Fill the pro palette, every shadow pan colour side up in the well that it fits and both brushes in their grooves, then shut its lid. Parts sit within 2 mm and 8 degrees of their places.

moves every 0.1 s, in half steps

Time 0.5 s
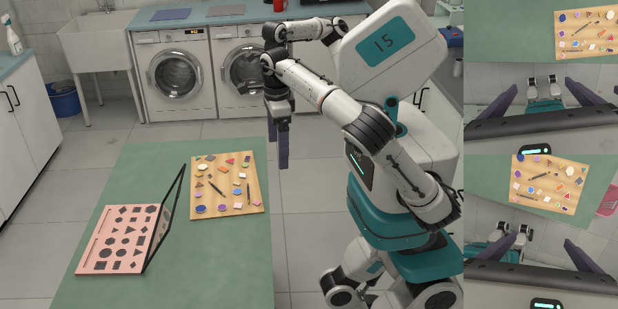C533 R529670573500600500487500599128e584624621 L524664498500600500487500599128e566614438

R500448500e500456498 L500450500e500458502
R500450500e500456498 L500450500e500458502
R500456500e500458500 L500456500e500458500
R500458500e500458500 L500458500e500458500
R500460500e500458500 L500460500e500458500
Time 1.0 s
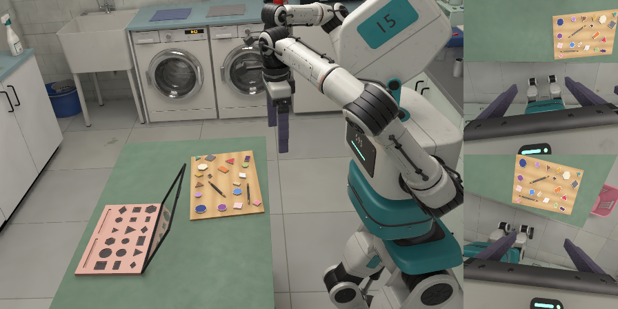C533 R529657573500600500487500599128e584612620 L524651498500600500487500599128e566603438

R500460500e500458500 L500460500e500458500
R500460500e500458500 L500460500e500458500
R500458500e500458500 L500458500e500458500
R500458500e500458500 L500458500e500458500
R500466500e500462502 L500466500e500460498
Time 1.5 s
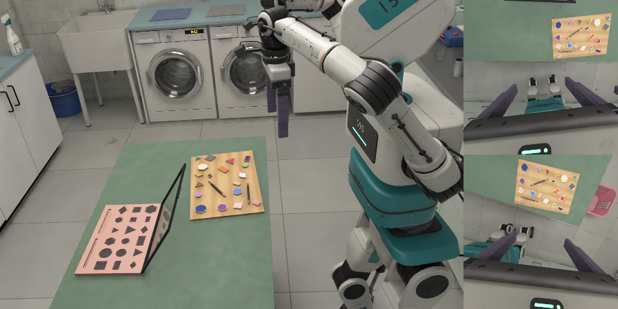C533 R529646573500600500487500599128e584600620 L524640498500600500487500599128e566591438

R500482500e500472504 L500482500e500470496
Re500488502
hold
hold
hold
hold
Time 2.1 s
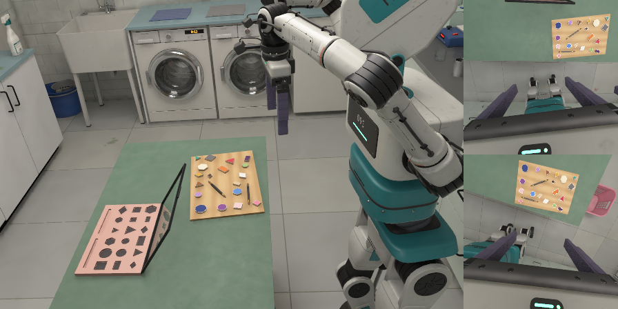C533 R529645573500600500487500599128e584597621 L524639498500600500487500599128e566587438

B503500500
B515500500
B531500500
B544500500
B549500500
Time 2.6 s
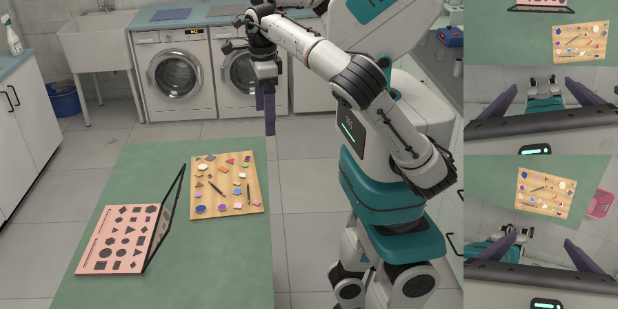C533 R518644571500600500487500599128e572597619 L513638497500600500487500599128e555587436

B547500500
B536500500
B520500500
B505500497
L508496502 B499500492
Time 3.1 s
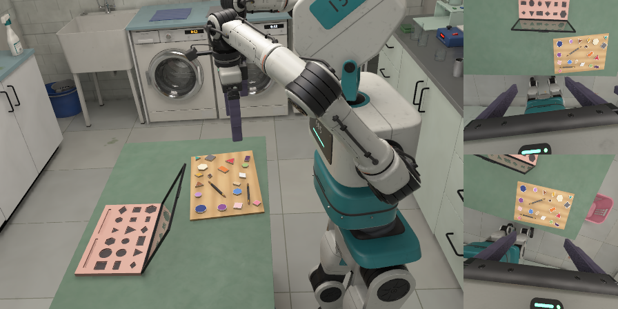C533 R501645569501600500487500599128e556597617 L496639495500600500487500599128e538587435

B498500488
R498500500
B500500497
B501500498
B501500496
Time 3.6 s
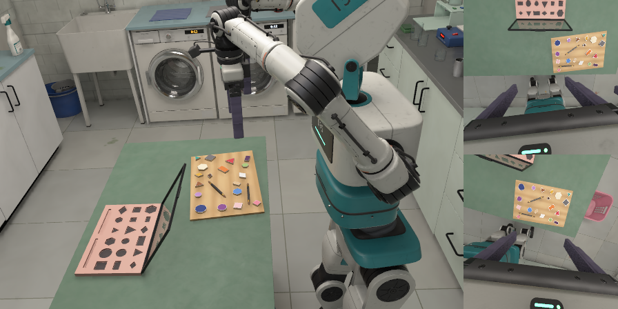C533 R504644572500600500490500599128e560597618 L497639497500600500490500599128e537587436

B500500495
B500500493
B500500491
B500500490
B500500488
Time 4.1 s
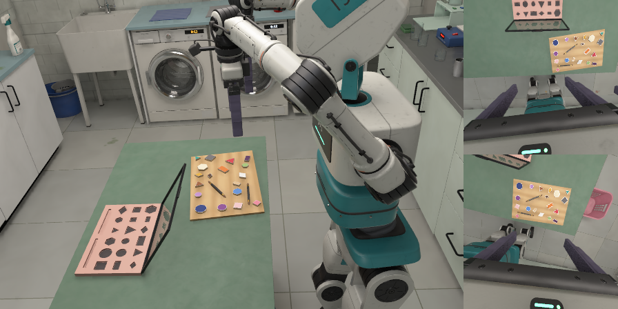C533 R506644574500600500493500600128e563597619 L497639500500600500493500600128e535587437

B500500487
B500500486
B500500485
B500500484
B500500484
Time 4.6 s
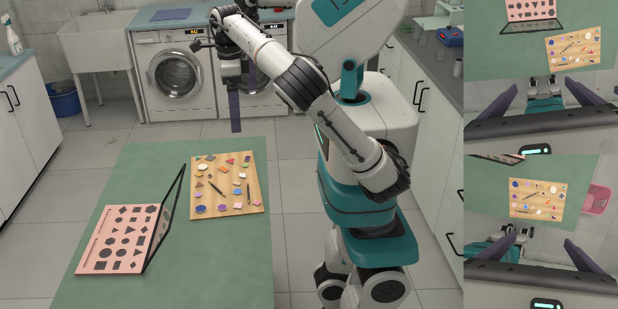C533 R510644579500600500498500600128e570597620 L497639505500600500498500600128e532587441

B500500484
B500500483
B500500482
B500500482
B500500483
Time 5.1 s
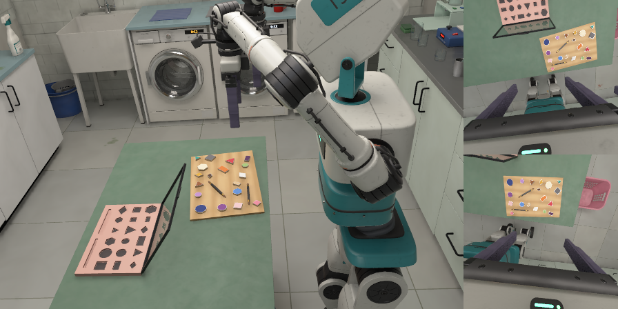C533 R515644584500600500505500600128e577597621 L497639511500600500505500600128e528587445

B500500483
B500500484
B500500484
B500500485
B500500486
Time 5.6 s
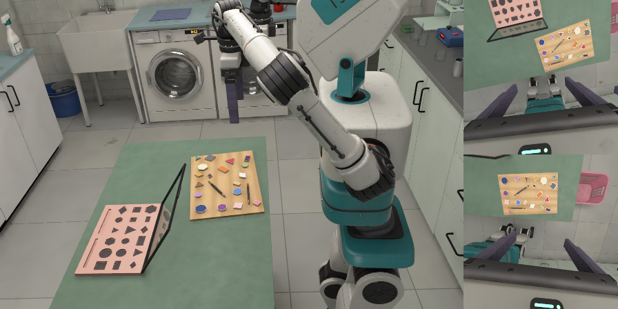C533 R520644588500600500511500599128e585597622 L498639517500600500511500599128e524587449

B500500487
B500500488
B500500489
B500500491
B500500493
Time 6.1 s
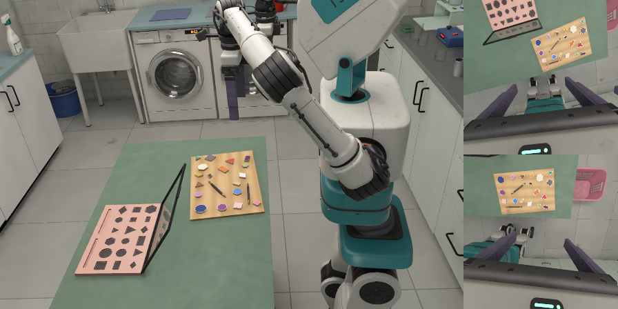C533 R524644591500600500515500599128e590597622 L499639521500600500515500599128e522587451

B500500494
B500500496
B500500498
hold
B500500499
hold
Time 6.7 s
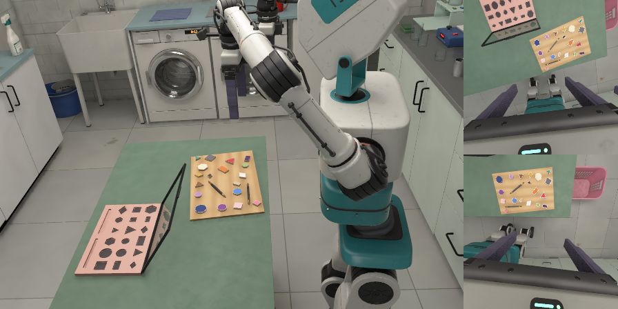C533 R525644592500600500517500599128e591597622 L499639522500600500517500599128e521587452

B500500498
B500500498
B500500497
B500500497
B500500496
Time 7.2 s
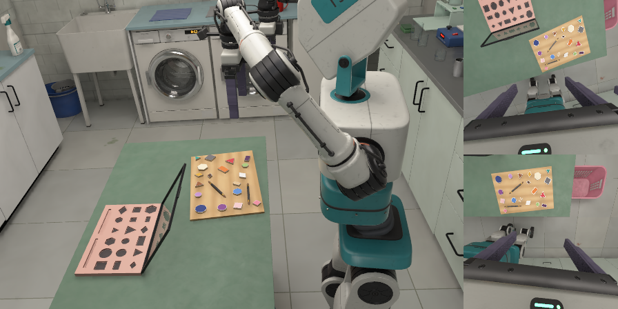C533 R526644593500600500518500598128e593597622 L499639523500600500518500598128e521587453

B500500496
B500500495
B500500494
B500500494
B500500494
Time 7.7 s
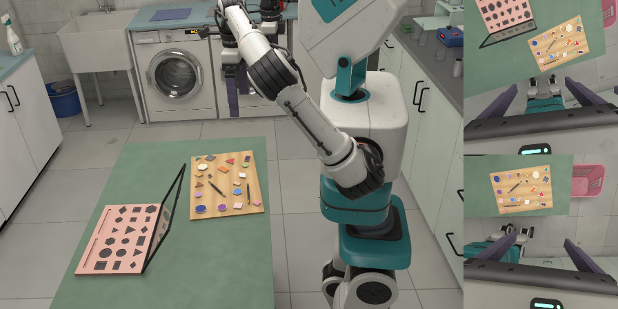C533 R528644594500600500520500598128e595597622 L500639525500600500520500598128e520587454

B500500493
B500500493
B500500493
B500500492
B500500492
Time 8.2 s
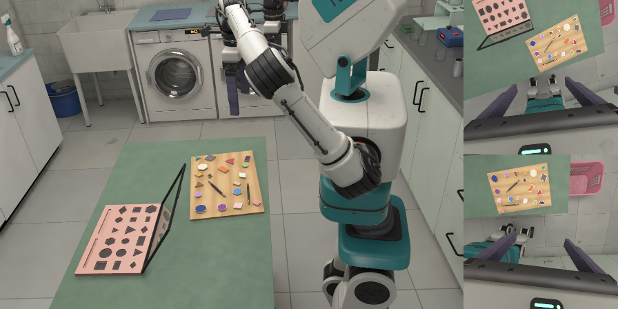C533 R531644596500600500522500597128e598597622 L500639528500600500522500597128e518587456

B500500492
B500500492
B500500491
B500500491
B500500491
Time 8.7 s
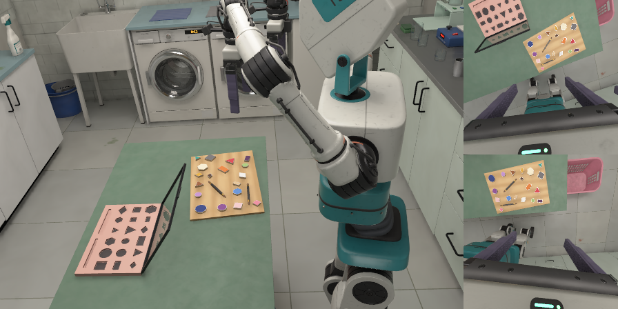C533 R534644598500600500526500597128e602597621 L501639531500600500526500597128e517587459

B500500491
B500500491
B500500491
B500500491
B500500492
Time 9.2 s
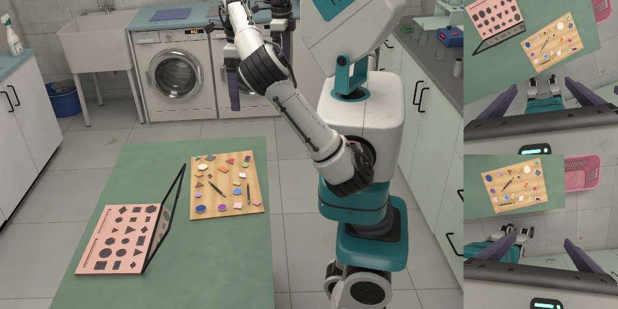C533 R537644600500600500529500596128e606597621 L502639534500600500529500596128e515587461

B500500492
B500500492
B500500492
B500500492
B500500492
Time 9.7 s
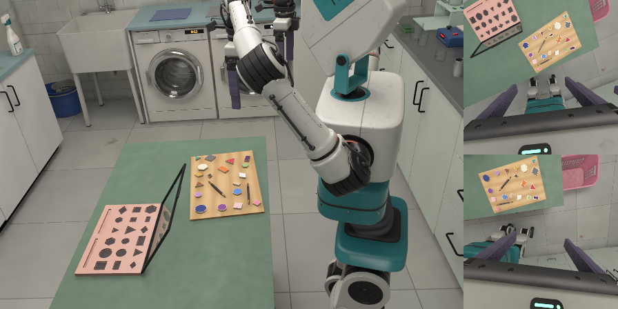C533 R540644601500600500532500595128e610597620 L503639536500600500532500595128e514587464

B500500493
B500500493
B500500494
B500500494
B500500495
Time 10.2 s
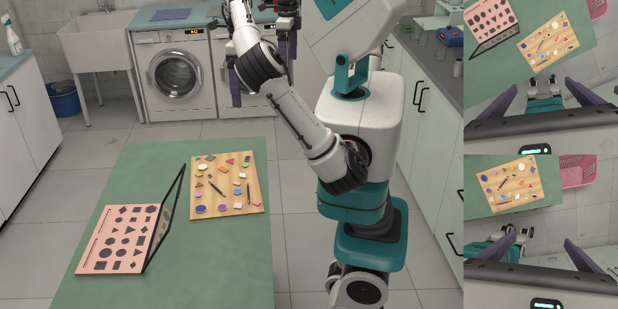C533 R542644602500600500534500594128e613597620 L504639538500600500534500594128e513587465

B500500495
B500500496
B500500496
B500500497
B500500497
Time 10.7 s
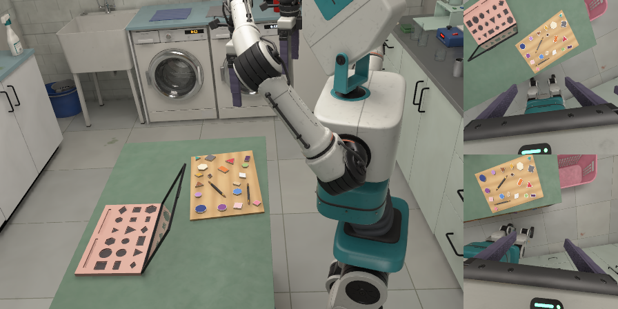C533 R544644603500600500535500593128e614597619 L504639540500600500535500594128e513587467

hold
B500500498
hold
hold
B500500499
B500500496
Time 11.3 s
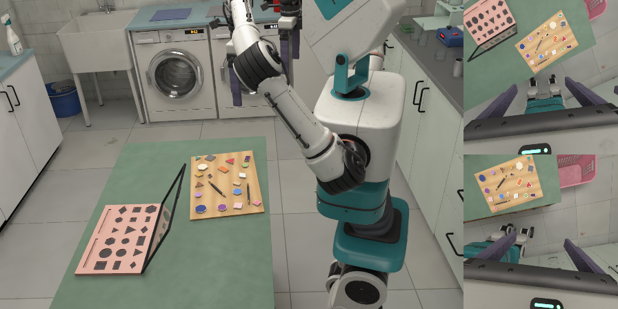C533 R544644603500600500536500593128e615597619 L505639540500600500536500593128e512587467

B500500493
B500500491
B500500489
B500500488
B500500486
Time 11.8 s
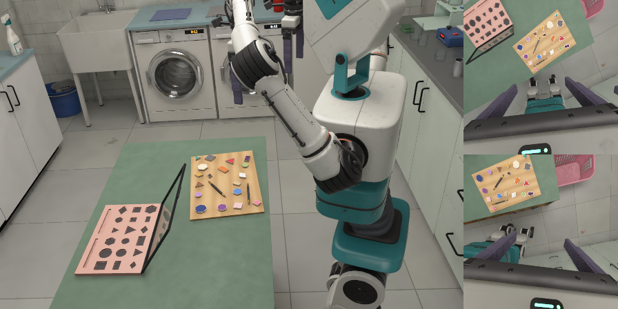C533 R548644605500600500539500592128e619597618 L506639543500600500539500592128e511587470

B500500485
B500500484
B500500483
B500500483
B500500484
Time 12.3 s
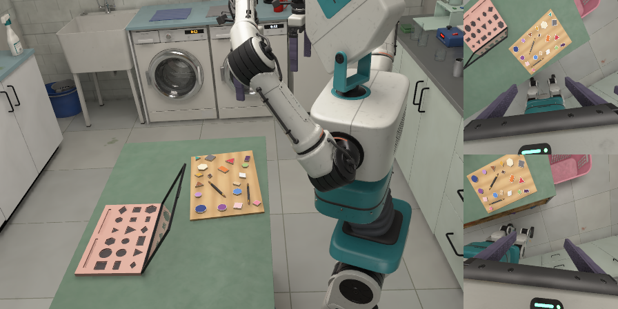C533 R554644607500600500545500589128e626597616 L509639548500600500545500589128e509587475

B500500485
B500500485
B500500487
B500500489
B500500491
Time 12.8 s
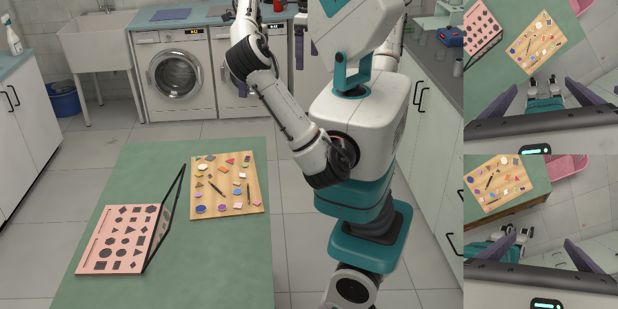C533 R560644609500600500550500587128e632597614 L511639553500600500549500587128e508587479

B500500494
B500500497
B500500498
B500500492
B500500481
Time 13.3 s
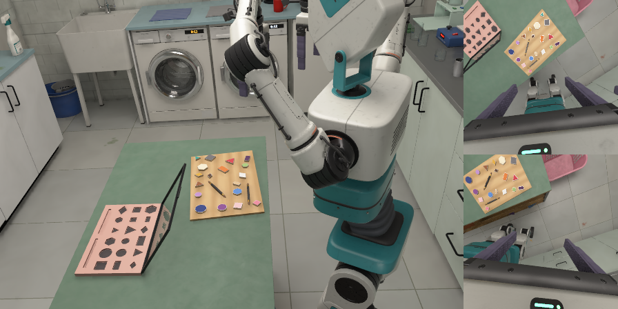C533 R562644610500600500551500586128e634597613 L512639554500600500551500586128e507587481

R502500502 B500500467
L502500502 B500500455
B500500445
R502500500 B500500437
B500500431
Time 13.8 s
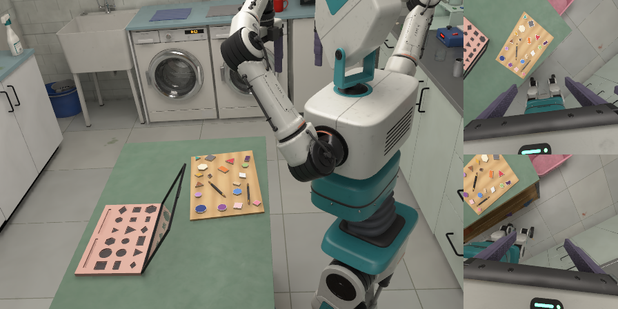C533 R582644613500600500566500575128e654597604 L522639567500600500566500575128e505587496

B500500427
L502500502 B500500425
B500500425
B500500428
B500500434
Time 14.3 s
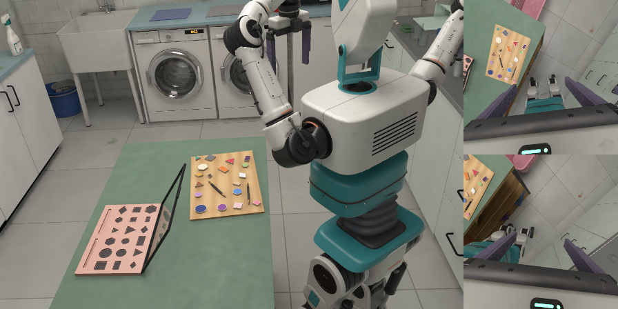C533 R613644611500600500584500554128e679597582 L543639584500600500584500554128e506587520

B500500441
L498500498 B500500450
B500500460
B500500472
R498500500 L498500500 B500500485
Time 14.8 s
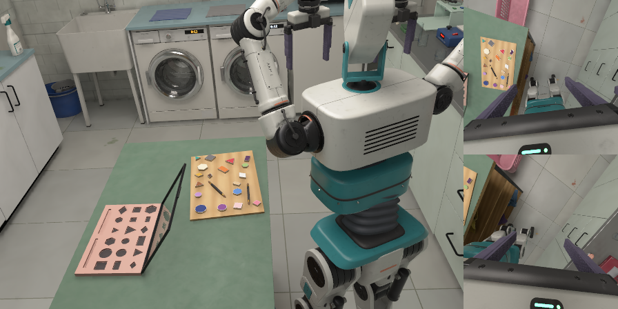C533 R631644605500600500592500539128e692597565 L558639591500600500592500539128e511587534

R496500500 L496500500
hold
hold
hold
hold
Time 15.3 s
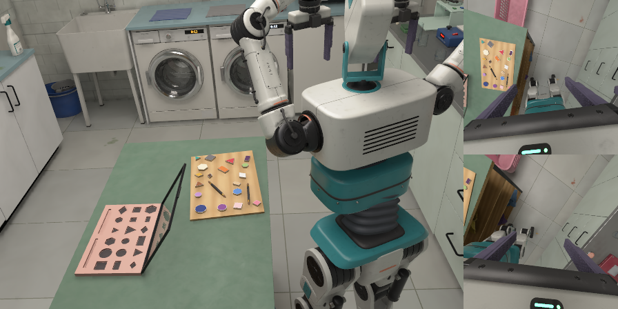C533 R631644605500600500593500538128e692597565 L558639591500600500592500538128e510587535

L492506498500500500460
L480514499500500500460
L462528498500500500460
L446540494500502500460
L430550493500502500460e437516481
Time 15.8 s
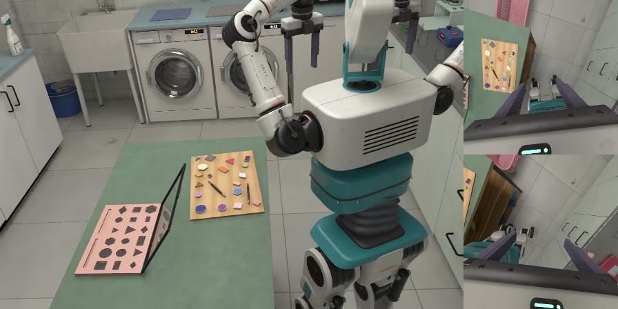C533 R631644605500600500593500538128e692597565 L550644590500600500593500537073e503589533

L420558494500500500473e435520477
L416560494500500500500e433524477
L416562492500502500500e435528477
L416562492e439532477
L416562492e443534477
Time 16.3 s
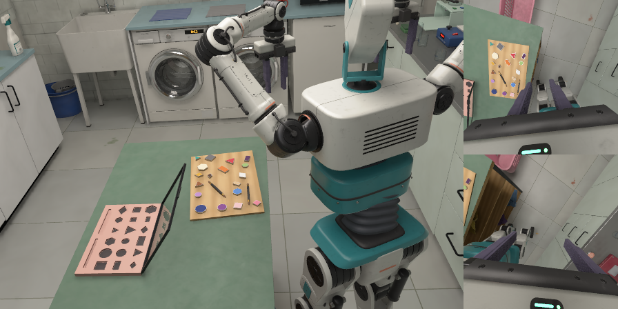C533 R631644605500600500593500538128e692597565 L528661588500600500593500536046e484596527

L418562494500502500500e447536476
L418562494e451536474
L416562492e455538474
L416562494500502502500e459538476
L416564492e461540476
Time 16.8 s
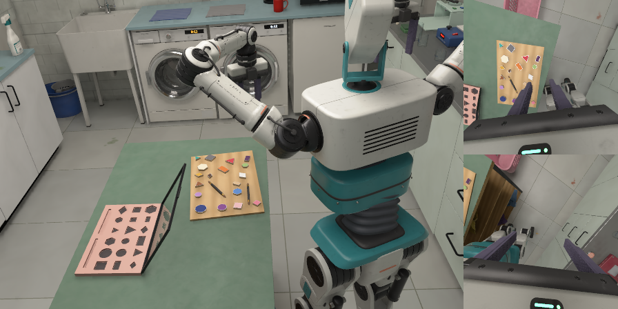C533 R631644605500600500593500538128e692597565 L505678587500600500594500535046e471607520

L418562494e463540476
L418562492e467540475
L418564494500502500500
L418564494e467554479
L418564494e471554481
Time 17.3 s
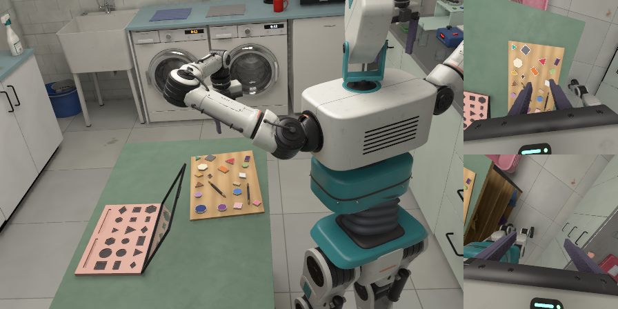C533 R631644605500600500593500538128e692597565 L482696585501600500594499534046e461619513

L418566492500500502500e477548483
L420566494500502502500e479550483
L420566494e483546489
L424566493
L436560495
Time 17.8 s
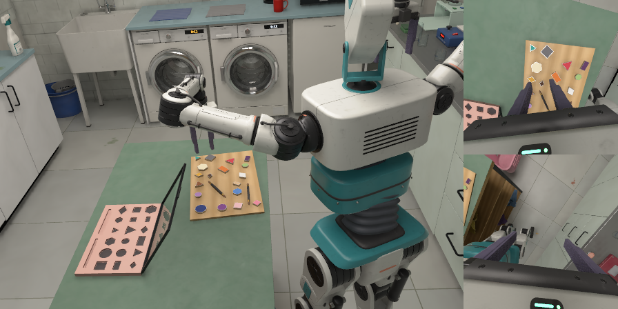C533 R631644605500600500593500538128e692597565 L460714583501600500595500533046e456632510

L452548496
L472532497
L488520499
L496508500
hold
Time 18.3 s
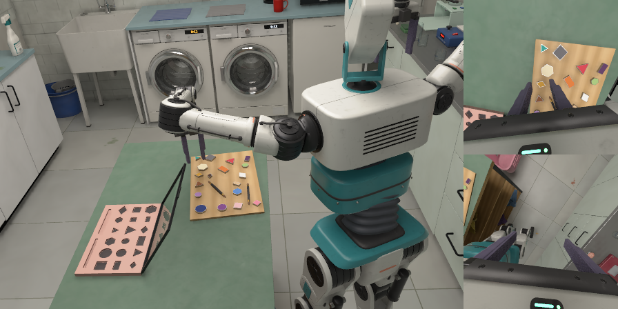C533 R631644605500600500593500538128e692597565 L453722582500600500594500533046e455636510

hold
L502504506500502500500
L505512512
L509520522500502500500
L511526530500504500500
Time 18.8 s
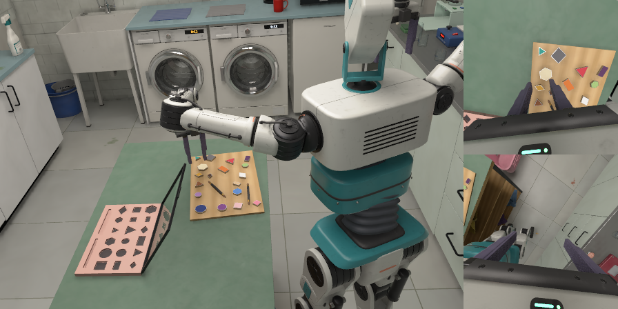C533 R631644605500600500593500538128e692597565 L454725586500600500595500531046e456637513

L513530531
L511528530502504500500
L507520522
L505510512
hold
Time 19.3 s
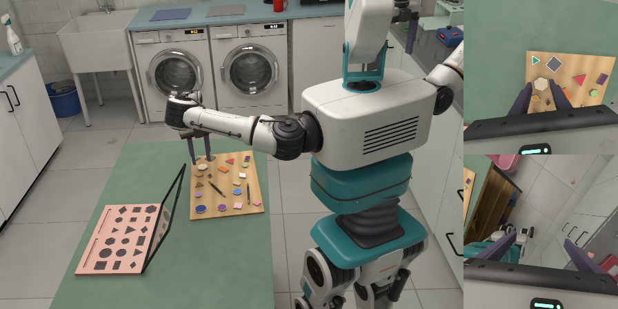C533 R631644605500600500593500538128e692597565 L457731591500600500596500529046e458639520

L500502502
hold
L500500500
L500500498
L502510494
L504520490
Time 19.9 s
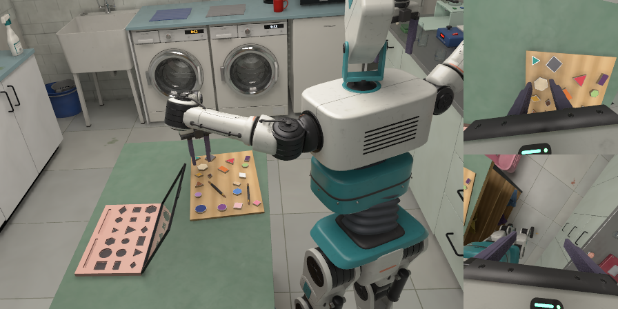C533 R631644605500600500593500538128e692597565 L457732591500600501596500529046e458640520

L502524492
L500520496e502498508
L500514500e502498506
L500506502
L500504500
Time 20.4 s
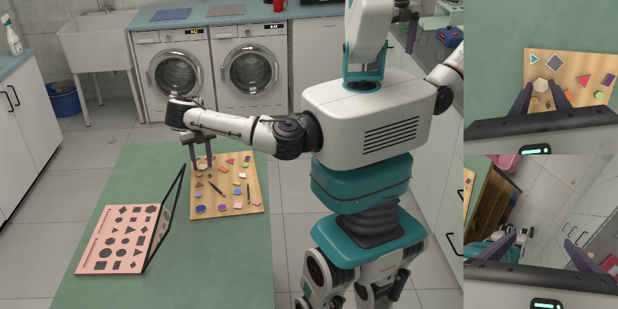C533 R631644605500600500593500538128e692597565 L457736590500600500596500529046e458641520

hold
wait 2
L500500500500500500460
L500500500500500500460
L500500500500500500460
hold
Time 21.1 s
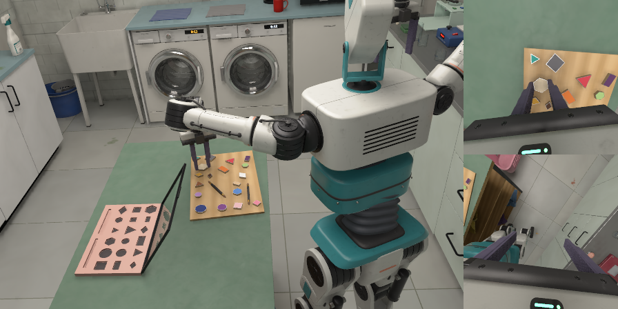C533 R631644605500600500593500538128e692597565 L457736590500600500596500529036e458641520

L500500500500500500463
hold
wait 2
L500488498
L498476494500498500500
L485462481500492500500
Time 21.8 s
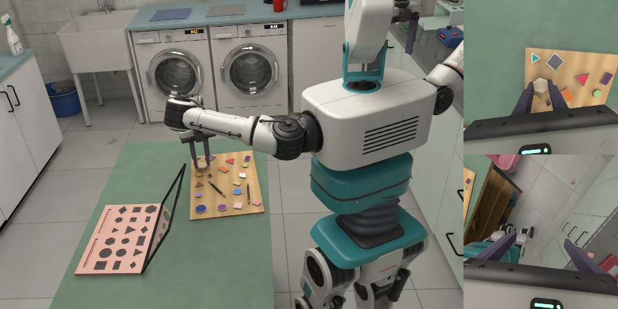C533 R631644605500600500593500538128e692597565 L457733589500600501595500530036e457640519

L472456463498486498500
L459460442498480496500
L447470424498474496500
L440480415498472494500
L438488413498470494500
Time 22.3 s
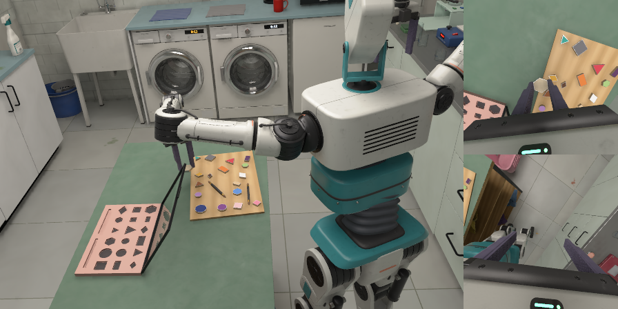C533 R631644605500600500593500538128e692597565 L443724571504600500586496550036e453639501

L438496413498470496500
L440502413498470496500
L440506413498470496500
L438510413496470496500
L438516413496470496500
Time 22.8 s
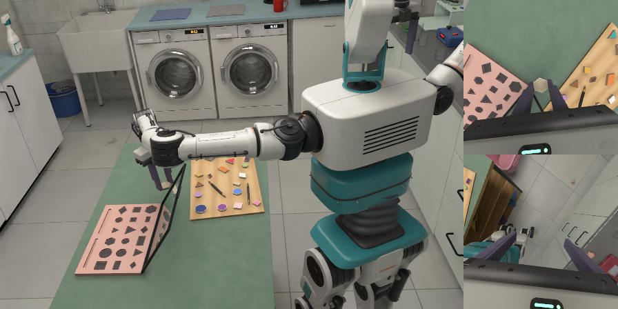C533 R631644605500600500593500538128e692597565 L426726547508600500568494573036e453644481

L442522417496472496500
L453524430496476498500
L466526445496482498500
L479522469498488500500
L491516486
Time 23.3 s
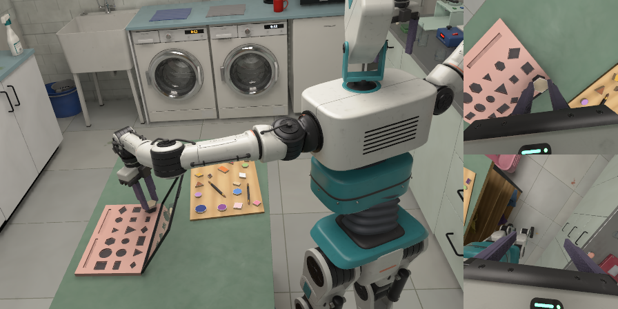C533 R631644605500600500593500538128e692597565 L416732532511599499554495584036e454648475

L498508496
hold
hold
L500508500
L500514500
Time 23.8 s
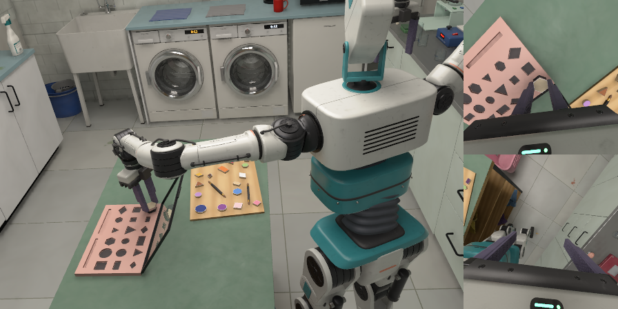C533 R631644605500600500593500538128e692597565 L416734532510599499554495584036e454648474

L500514500
L498510500
L496506500
L496502500
L496502500500500504500
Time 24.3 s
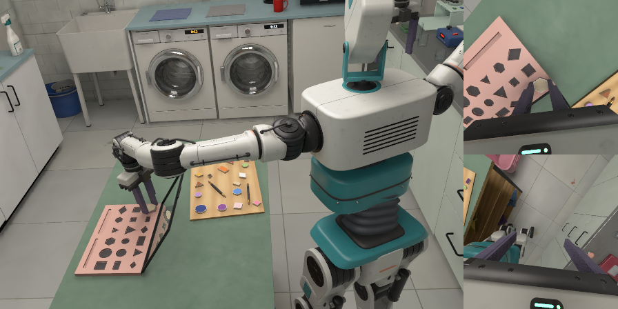C533 R631644605500600500593500538128e692597565 L416736532510599499554495584036e454648475

L498502500500500508500
L500502500500500510500
L500504500500500510500
L502504500500500510500
L502504502502500508500
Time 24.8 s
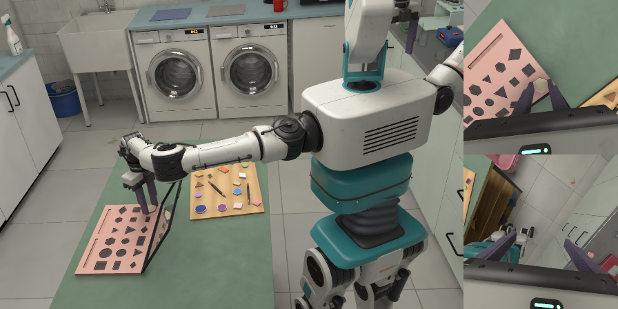C533 R631644605500600500593500538128e692597565 L416736532500600500554500584036e455649472

hold
hold
hold
L500502500500500500511
hold
hold
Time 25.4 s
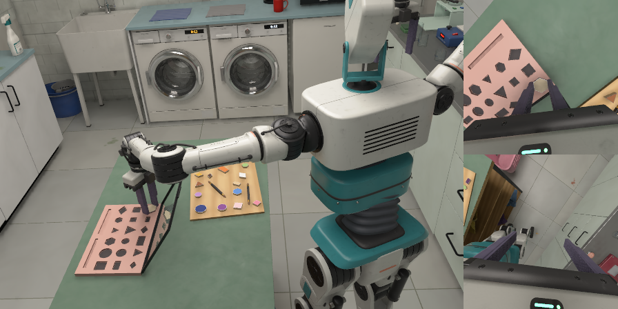C533 R631644605500600500593500538128e692597565 L416736532500600500554500584036e455649471

hold
hold
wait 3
L502492500
L502482506
L509470524498498502500
